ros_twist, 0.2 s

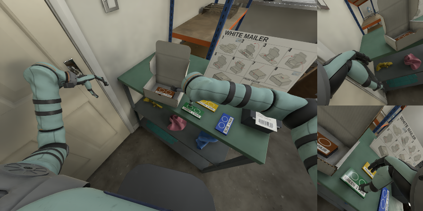R 490 -69 90, 0 0 -100, 90 -43 0, 49, tips 12 9 105, 18 70 106, 3 71 105. L 447 394 122, 3 -35 -94, -99 13 -8, 68, tips 12 1 104, 18 -80 106, 3 -80 105. Base. Camera 140 19 500, 57 15 -81, 21 -98 -3

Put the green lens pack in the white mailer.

right_twist: {linear: {x: -0.001, y: -0.032, z: -0.103}, angular: {x: 0.00, y: 0.00, z: 0.00}}
right_gripper: {position: 0.072}
right_thumb: {thumb_x: 0.000, thumb_y: -0.027, thumb_z: 0.000}
right_index: {index_x: 0.000, index_y: 0.028, index_z: 0.000}
right_middle: {middle_x: 0.000, middle_y: 0.028, middle_z: 0.000}
left_twist: {linear: {x: 0.000, y: 0.000, z: 0.000}, angular: {x: 0.00, y: 0.00, z: 0.00}}
left_gripper: {position: 0.068}
left_thumb: {thumb_x: 0.000, thumb_y: 0.000, thumb_z: 0.000}
left_index: {index_x: 0.000, index_y: 0.000, index_z: 0.000}
left_middle: {middle_x: 0.000, middle_y: 0.000, middle_z: 0.000}
cmd_vel: {linear: {x: 0.000, y: 0.000}, angular: {z: 0.00}}
